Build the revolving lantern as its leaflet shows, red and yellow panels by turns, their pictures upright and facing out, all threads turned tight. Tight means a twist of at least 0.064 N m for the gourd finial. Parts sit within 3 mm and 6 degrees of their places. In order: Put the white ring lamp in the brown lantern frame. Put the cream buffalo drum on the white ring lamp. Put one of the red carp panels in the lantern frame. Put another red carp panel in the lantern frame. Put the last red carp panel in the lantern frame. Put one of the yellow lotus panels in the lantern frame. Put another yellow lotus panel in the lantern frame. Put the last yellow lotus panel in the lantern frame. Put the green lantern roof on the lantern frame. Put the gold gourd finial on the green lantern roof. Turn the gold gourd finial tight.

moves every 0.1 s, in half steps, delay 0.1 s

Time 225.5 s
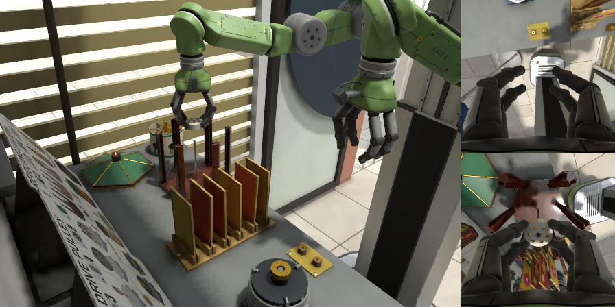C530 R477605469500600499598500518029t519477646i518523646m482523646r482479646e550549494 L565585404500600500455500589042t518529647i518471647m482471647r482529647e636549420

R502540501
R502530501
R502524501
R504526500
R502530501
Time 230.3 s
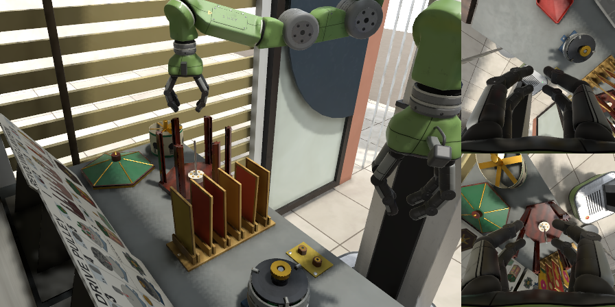C530 R471597488500600500600500501046t518469646i518531646m482531646r482469647e546546501 L566581355500600500405500530015t518516647i518485646m482485647r482515647e619546403

B507479500
B512465500
B516456500
B517453499
B516455499
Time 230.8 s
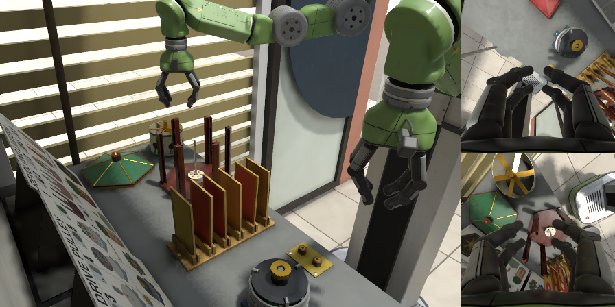C530 R459597499500600500600500501046t518469646i518531646m482531646r482469647e532546514 L554581366500600500405500530015t518516647i518485646m482485647r482515647e605546417

B513464500
B509477500
hold
hold
hold
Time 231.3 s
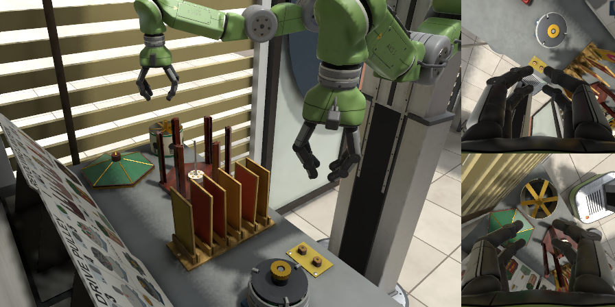C530 R448597509500600500600500501046t518469646i518531646m482531646r482469647e525546522 L543581376500600500405500530015t518516647i518485646m482485647r482515647e597546424

hold
hold
hold
L496498507
hold
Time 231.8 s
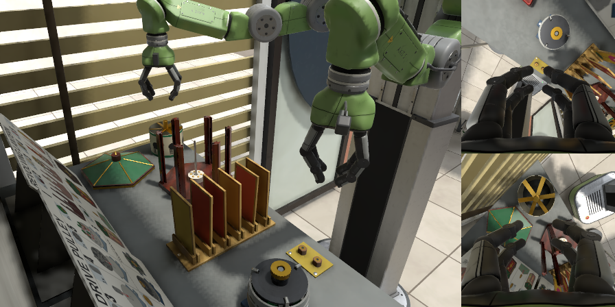C530 R448597509500600500600500501046t518469646i518531646m482531646r482469647e524546522 L543581376500600500405500530015t518516647i518485646m482485647r482515647e597546424

hold
hold
R504504500t500503500i500497500m500497500r500504500
R501518507500502500500t500505500i500496500m500496500r500505500
R497536514500504500500i500496500m500496500r500505500
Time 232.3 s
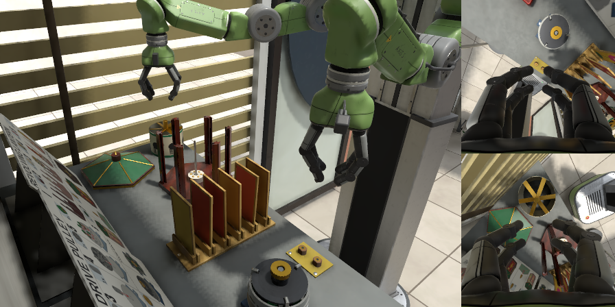C530 R449599510500600500600500500041t518471646i518529646m482529646r482472647e524547522 L544581376500600500405500530015t518516647i518485646m482485647r482515647e597546424

R496550518500504500500t500504500i500496500m500496500r500505500
R499554520500504500500t500504500i500496500m500496500r500505500
R501550516499506502500t500504500i500496500m500496500
R503540513t500502500r500503500
R502528510500502500500t500505499i500492498m500492498r500509498
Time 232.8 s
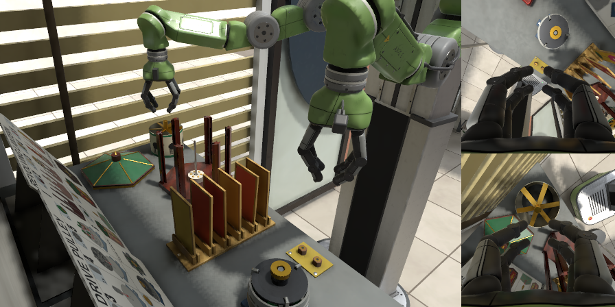C530 R448611514500600500600500496030t518477646i518523646m482524646r482478647e525552524 L543581376500600500405500530015t518516647i518485646m482485647r482515647e597546424

R501518507t500501500i500499500m500499500r500502500
R502510505t500504499i500495499m500495499r500505498
R501504503t500498501i500502501m500502501r500495501
R502500501i500502501
hold
